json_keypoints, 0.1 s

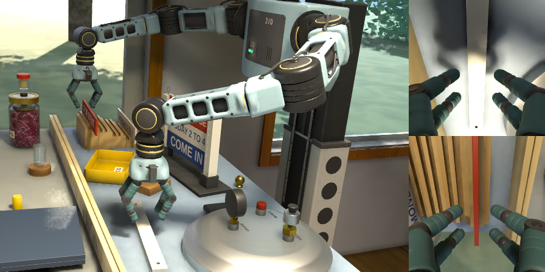R 526 -450 119, 0 0 -100, 100 -1 0, 35, tips 18 -26 131, 19 25 131, -19 25 131, -19 -26 131. L 518 270 59, 0 0 -100, -99 10 0, 43, tips 18 30 131, 19 -30 131, -19 -30 131, -19 30 131. Base. Camera 826 1220 556, -39 -87 -30, -92 39 8
{"right": {"points": [525.6, -449.9, 238.8, 498.7, -450.0, 118.7, 553.4, -450.7, 118.9], "thumb": [18.3, -25.7, 131.2], "index": [18.6, 25.2, 130.8], "middle": [-18.6, 25.3, 131.1], "ring": [-18.6, -25.6, 131.2]}, "left": {"points": [518.0, 270.4, 178.6, 486.4, 273.3, 58.6, 549.4, 266.8, 58.6], "thumb": [18.2, 29.6, 130.7], "index": [18.6, -29.8, 131.0], "middle": [-18.6, -30.1, 131.4], "ring": [-18.6, 30.1, 131.1]}, "base": [0.0, 0.0, 0.000]}

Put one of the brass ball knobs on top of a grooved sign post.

{"right": {"points": [525.1, -459.7, 240.0, 498.5, -460.2, 119.7, 553.9, -460.2, 120.2], "thumb": [18.3, -26.2, 130.8], "index": [18.6, 25.9, 130.7], "middle": [-18.6, 25.9, 131.2], "ring": [-18.6, -25.9, 131.1]}, "left": {"points": [518.0, 270.3, 178.7, 486.3, 273.2, 58.7, 549.5, 266.6, 58.7], "thumb": [18.2, 30.2, 130.6], "index": [18.6, -30.0, 131.0], "middle": [-18.6, -30.1, 131.5], "ring": [-18.6, 30.8, 130.7]}}
